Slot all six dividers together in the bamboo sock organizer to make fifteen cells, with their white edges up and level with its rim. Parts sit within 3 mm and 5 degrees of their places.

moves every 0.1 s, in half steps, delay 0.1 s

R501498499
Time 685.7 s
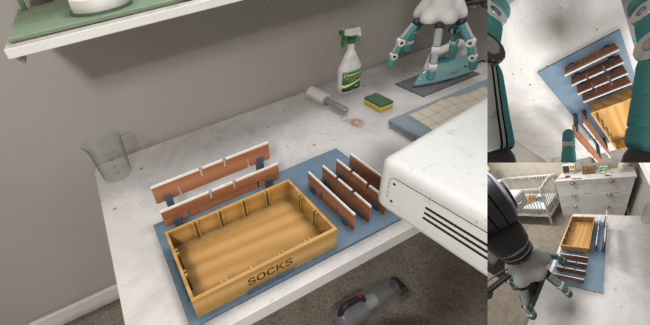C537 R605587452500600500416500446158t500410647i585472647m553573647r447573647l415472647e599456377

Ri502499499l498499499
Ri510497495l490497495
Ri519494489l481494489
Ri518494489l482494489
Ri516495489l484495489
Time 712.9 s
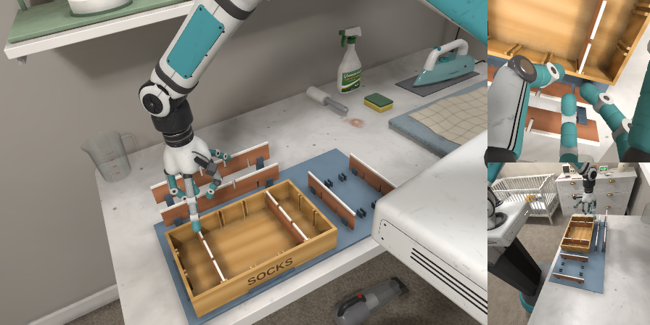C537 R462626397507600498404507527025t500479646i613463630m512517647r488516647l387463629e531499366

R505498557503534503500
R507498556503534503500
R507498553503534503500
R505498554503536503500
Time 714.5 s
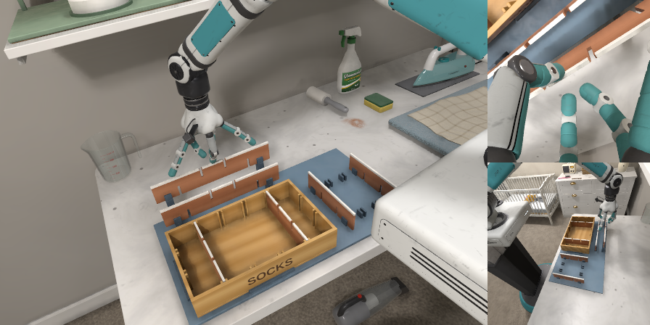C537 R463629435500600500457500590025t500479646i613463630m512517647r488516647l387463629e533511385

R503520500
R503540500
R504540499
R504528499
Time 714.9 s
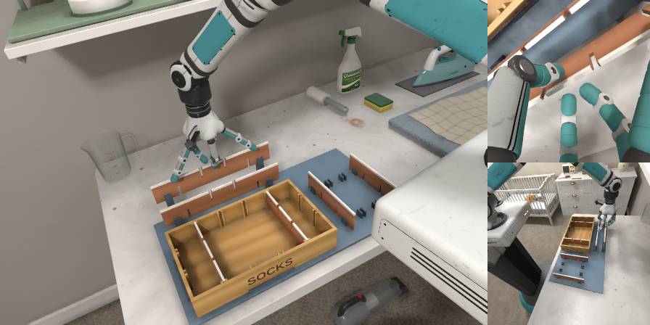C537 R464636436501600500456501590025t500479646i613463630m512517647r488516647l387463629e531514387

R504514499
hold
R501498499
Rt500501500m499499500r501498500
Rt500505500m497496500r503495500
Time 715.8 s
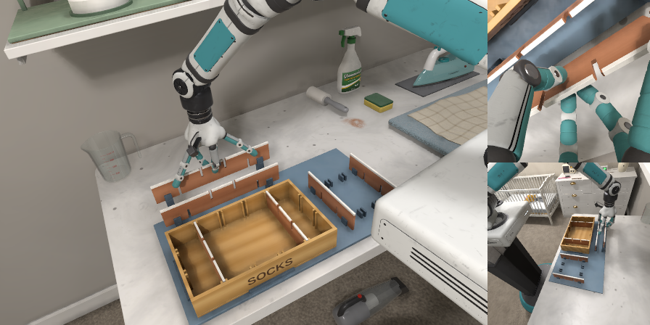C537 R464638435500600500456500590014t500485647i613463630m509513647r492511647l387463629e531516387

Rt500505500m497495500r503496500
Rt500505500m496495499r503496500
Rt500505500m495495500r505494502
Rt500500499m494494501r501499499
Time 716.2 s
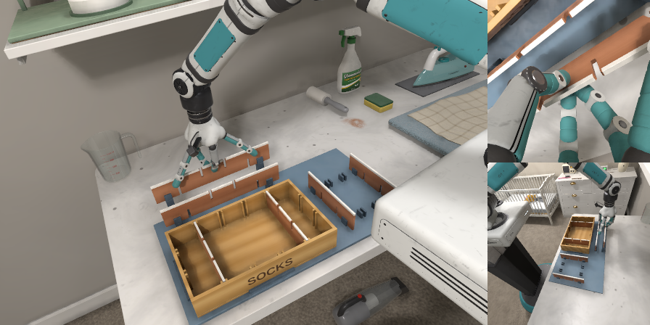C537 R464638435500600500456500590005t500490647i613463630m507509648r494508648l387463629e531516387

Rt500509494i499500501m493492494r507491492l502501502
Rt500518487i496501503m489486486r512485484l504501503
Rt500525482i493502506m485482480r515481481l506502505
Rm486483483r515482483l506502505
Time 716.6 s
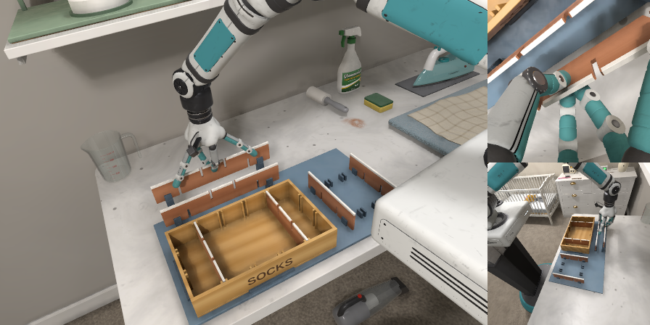C537 R464638435500600500456500590002t500491646i610464632m506506648r494506647l390464631e531516387

Rt500523484i494502505l506502505
Ri494502505m487483485l506502505
Ri494502505r514481484l506502504
Ri494502504l506502504
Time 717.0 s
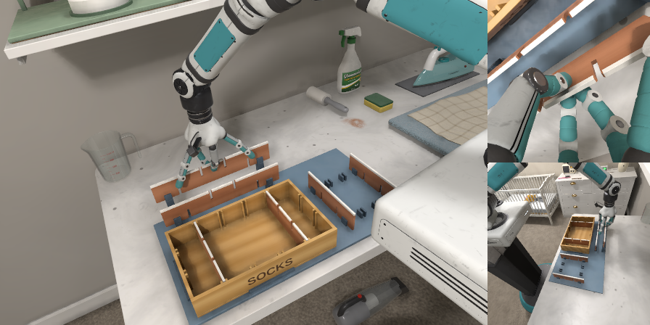C537 R464638435500600500456500590001t500492646i603466637m506507647r495507647l397466637e531516387

Ri497501502l506502504
R503486500l506502504
R503466500i498501501l506502504
R509452486l506502504
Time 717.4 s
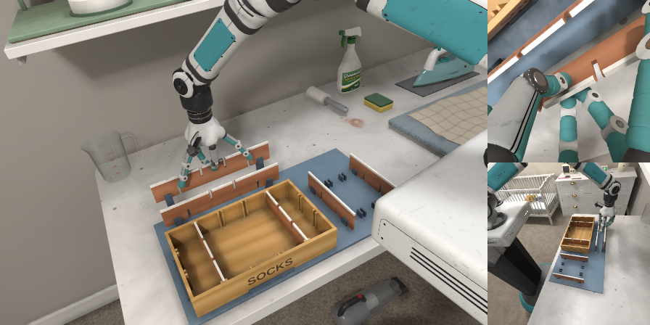C537 R464637435500600500456500590001t500492646i599468640m506507647r495507647l403468641e531515387

R519450464i497501502r514480483l506502503
R529462442500500503500i497501502m487483486
R539482423
R543502413499500501500
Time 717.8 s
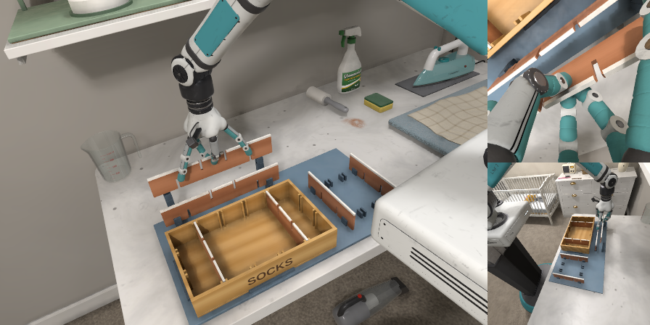C537 R468628426499600500457499590001t500492646i595469643m506507647r495507647l410471645e537501379

R543516413499500501500
R542528417499500501500
R540536422497500503500
R534534433
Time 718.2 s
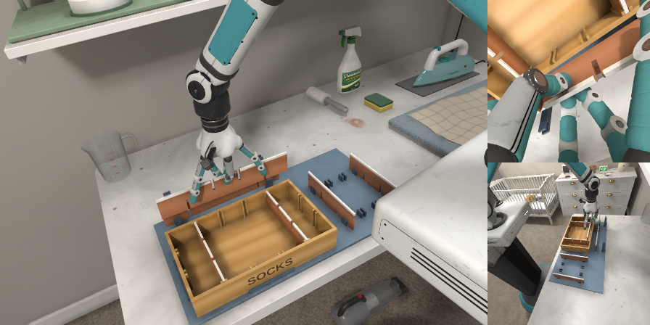C537 R476632410498600500457499590001t500492646i594469643m506507647r495507647l411471645e539495374

R526524451
R517514468m487484487r515480483
hold
hold
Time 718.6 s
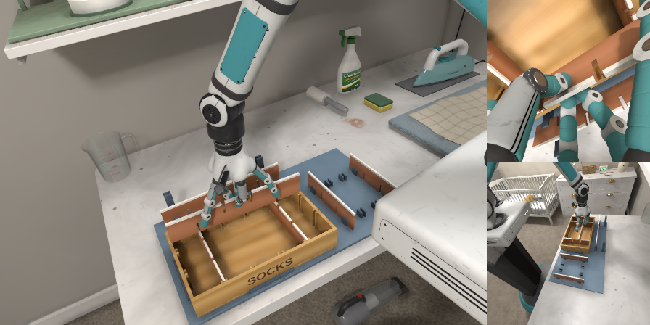C537 R481638398497600499456500590001t500492646i594469643m506507647r495507647l411471645e538494370

hold
hold
R503510497504500502500
R503524497505500503500r515479482
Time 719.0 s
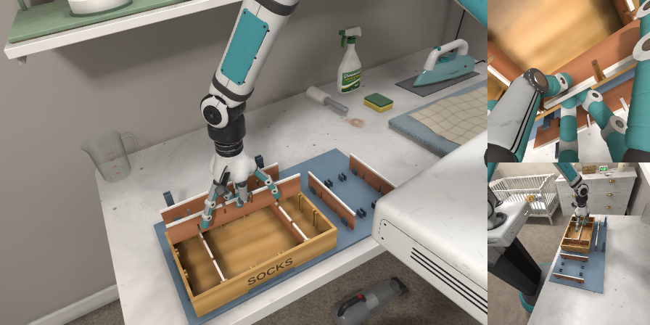C537 R482638398497600499457500590001t500492646i594469643m506507647r495507647l411471645e538494370

R504522499504498502500
R503514500
R506510500
R507508502
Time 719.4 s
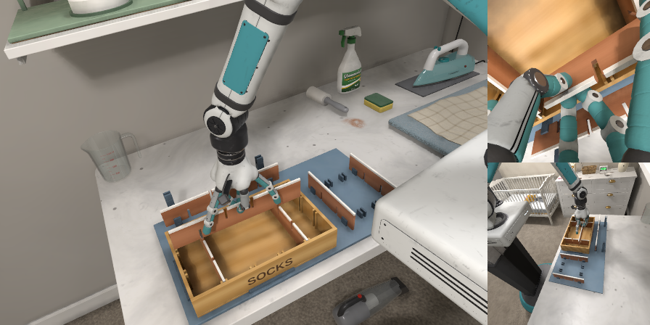C537 R482643398496600501456497590001t500492646i594469643m506507647r495507647l411471645e536496371

R506506500
R501506499501500499500
R501506499503500497500m488485487r516479481
R500508497503500497500
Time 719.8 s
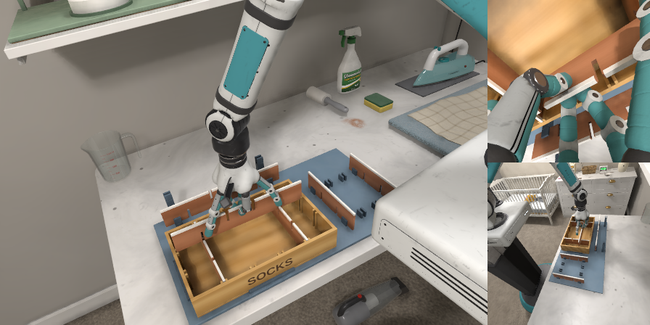C537 R482645398497600502456497590001t500492646i594469643m506507647r495507647l411471645e535498371

R499506499
R500504500501502499500
hold
R501498499
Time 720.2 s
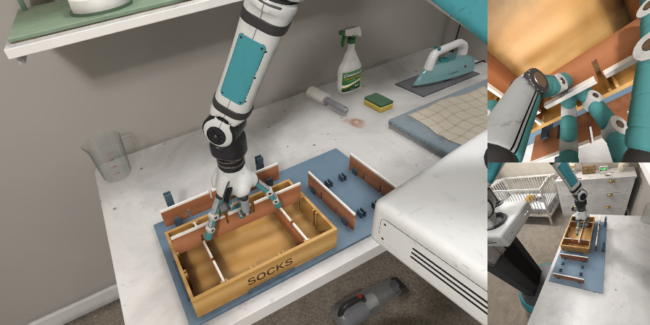C537 R482647398499600504456496590001t500492646i594469643m506507647r495507647l411471645e533499371

hold
hold
R504502499501500499500t501520486m490488491r514480483l501500501
R503504497503500500500t501515491m493493495r511484487
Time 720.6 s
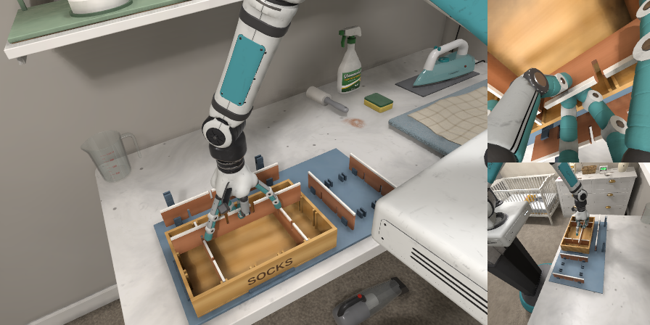C537 R482647398499600504456496590001t500492646i594469643m506507647r495507647l411471645e533499371

R501506499t501511493m495496497r510487490
R503508500t501509495m496496497r508488491
R503508500499500499500t501507496m494493495r505491494
R503508500496500498500t501505497m495494495r504492495l500500499
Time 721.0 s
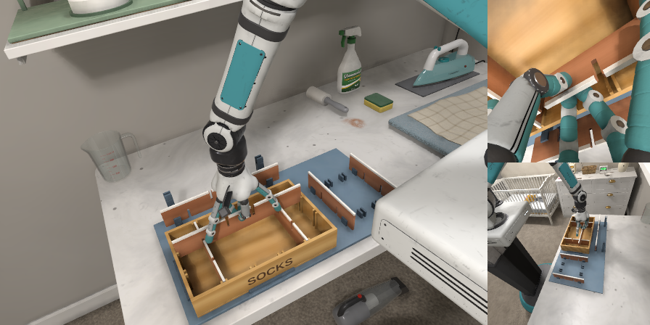C537 R482649398499600504456496590003t500491646i594469643m507508648r495507647l411471646e532501371

R503508500496500498500t501505497i501499499m495495496r503494496l498500498
R503508500495500497500t501504498i503499498m496496497r503495497l495499497
R501508499493500498500i504499497l492498496
R503510500493500498500t500504498l492497496
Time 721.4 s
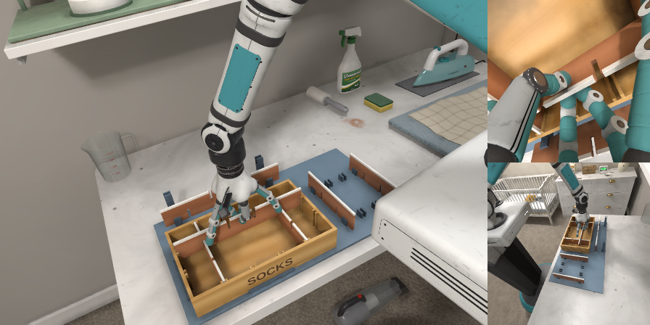C537 R482652398501600500456501590004t500490647i596469642m507508647r494507647l408470643e531503373

R501508501493500498500i503499497m497497498r503496498l493498496
R503508500492500497500t500504498i504499497l494498497
R503508500492500497500i504498497l495498497
R501508501495500497500i504498497l496499497
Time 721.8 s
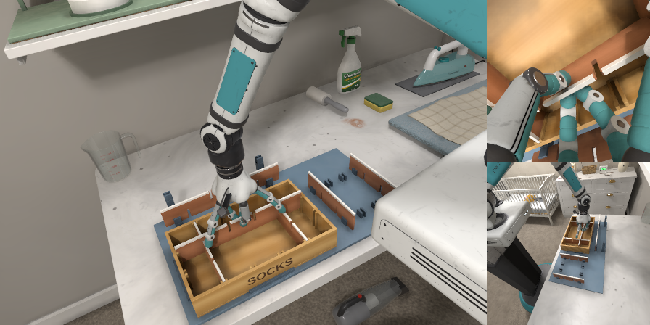C537 R482654398504600494456507590004t500490647i600468639m507508648r494507648l399467639e530507375

R503508500495500497500i503499498l497499498
R503506500i503499498
R503504500l498499499
R501504499t500503498m498498498r502497498
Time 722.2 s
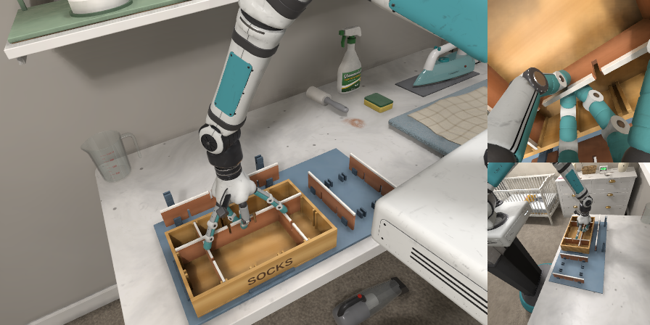C537 R482656398505600492456510589004t500490647i604466636m507508648r494507648l396466637e529509376

R501504499t500501499i499500501m499499499r501499499l501500500
Rt500499500m500501500r500501500l500501500
R504502499m500501500l501500500
Rt500499500i499501501m500501500r499501500l501501501
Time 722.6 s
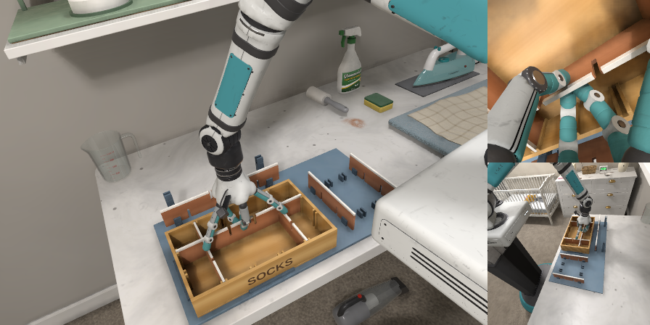C537 R482657398505600491457510589007t500488647i606465635m508509648r493508648l395466636e528509377

Rt500499500m501501500
Rt500497500m502503500r498502500
Rt500494499i499500500m503505499r496506499l499500499
Rt500492499i503499497m504507499r495508499l496498497
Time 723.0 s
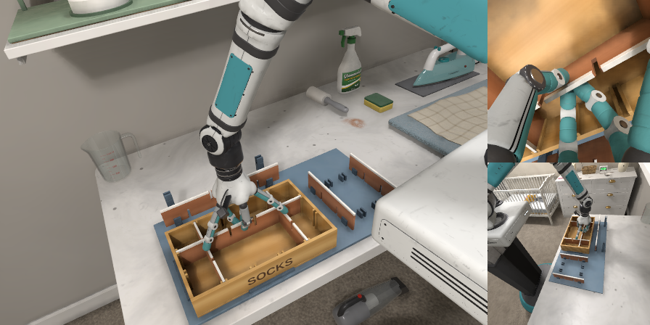C537 R482657398505599491457510589010t500486647i606465635m509510648r492509648l395466635e528509377

Ri505499496l493498495
Rt500497500i504499497r498504500l493498494
Ri503499497l497499497
R503498500500500500500i503499498l498499498
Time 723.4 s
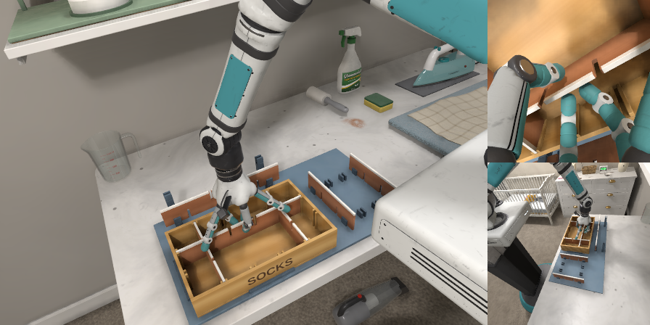C537 R482657398505600492457510590025t500480646i611464631m512516647r488516647l389464631e528510377

hold
hold
R501472499
R501444501
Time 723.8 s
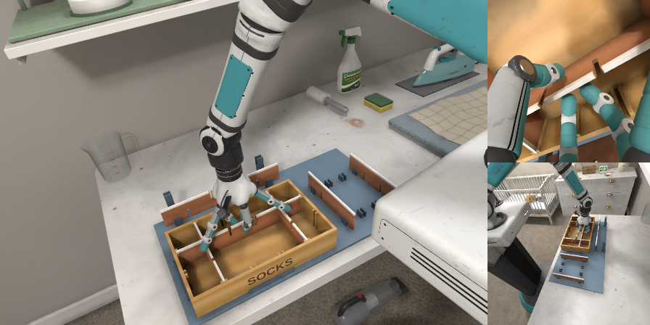C537 R482657398505599491457510590025t500480646i613463629m512516647r488516647l387463629e528510377

R496424514504500502500
R488420529505500503500
R477436552505500503500
R467460572505500503500
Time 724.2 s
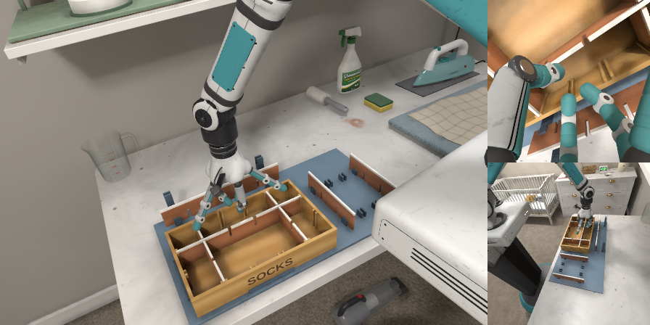C537 R479641403503600494456506590025t500480646i613463629m512516647r488516647l387463629e534500374

R464484583505500503500
R464498580507500505500
R474508561505500503500
R484514539505500503500
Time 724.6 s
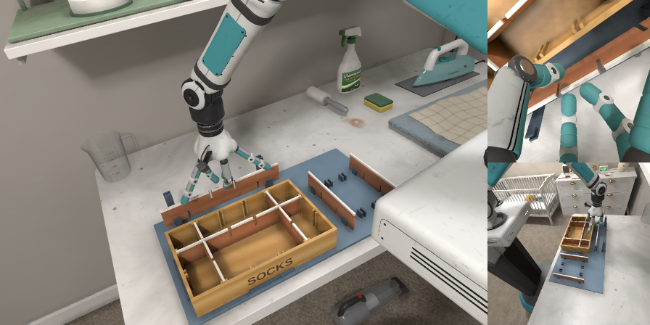C537 R471638420501600498456502590025t500480646i613463629m512516647r488516647l387463629e534505380

R493508519
R500500506
hold
hold
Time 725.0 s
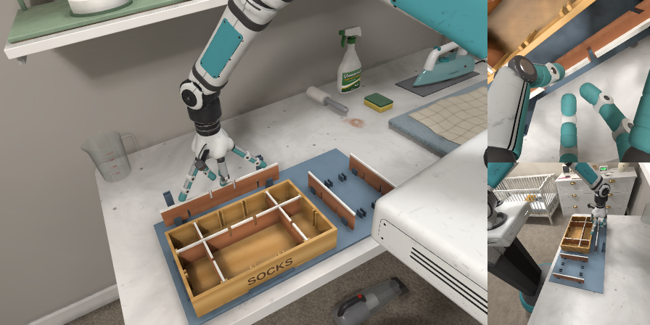C537 R469640424500600500456500590025t500480646i613463629m512516647r488516647l387463629e532509382

R503520500
R504540499
R504542499
R501530499500502500500
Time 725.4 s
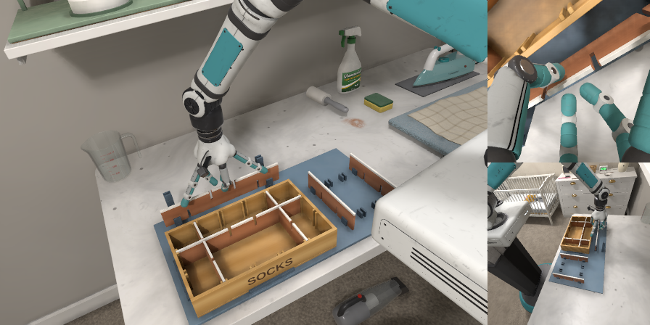C537 R469647424500600500456500590025t500480646i613463629m512516647r488516647l387463629e530513384

R504514499
R504502499
hold
Rt500502500m498499500r501498500
Rt500505500m497496500r503496500
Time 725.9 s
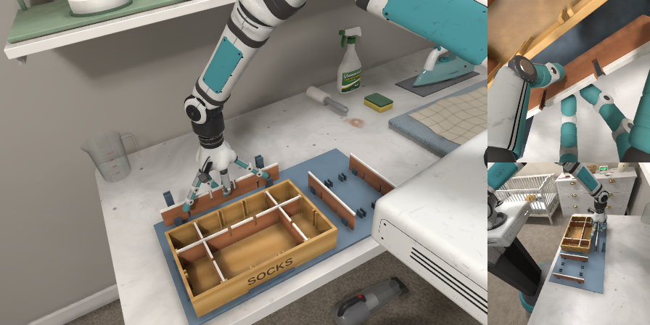C537 R469649424500600500457500590025t500480646i613463629m512516647r488516647l387463629e530514384

Rm497496500r503496500
Rt500505500m497495500r503495500
Rt500505500m497495500r504495500
Rt500505500m496495499r504495499
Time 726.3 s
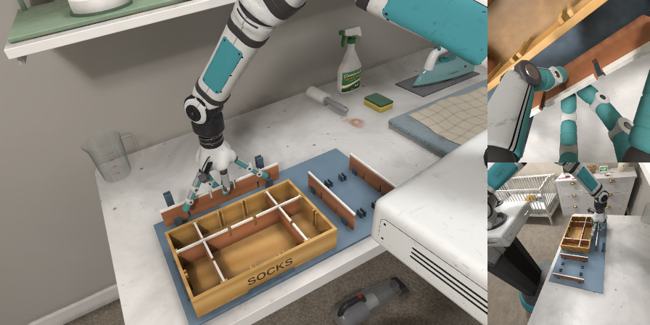C537 R469649424500600500457500590014t500485647i613463629m509512647r491512647l387463629e530514384

Rt500505500m496495499r504495499
Rt500505500m496495500r504495500
Rt500502500r504495501
Rt500504497i499500501m496496497r503496497
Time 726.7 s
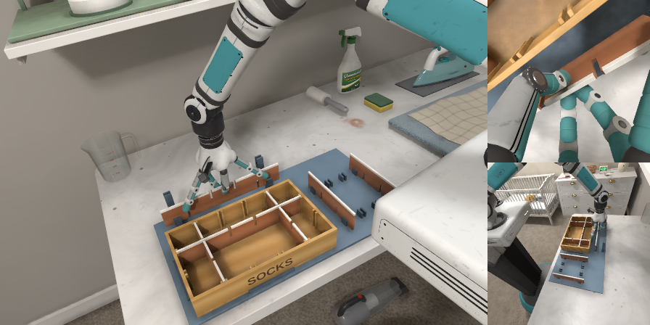C537 R469649424500600500457500590005t500490647i613463629m507508648r493508648l387463629e530514384

Rt500514491i496501503m492490491r508489490l503501502
Rt500522484i494502505m487484485r513484484l506502505
Rt500524483i494502505m486483484r514482484l508503507
Ri494502505l506502505
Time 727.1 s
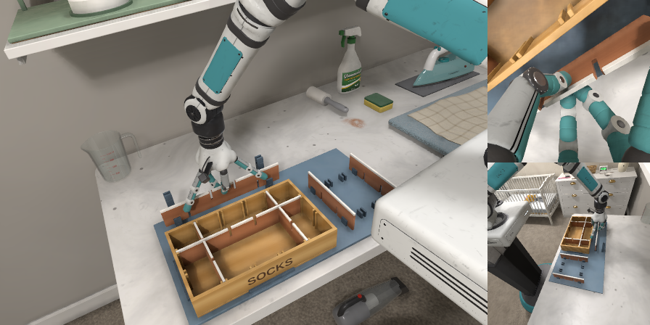C537 R469649424500600500457500590002t500491646i609464633m506507646r494507647l394465635e530514384

Ri494502505l504501503
Rt500522484i494502505m487483485
Ri494502504l501500501
R501494499i494502504r513483485
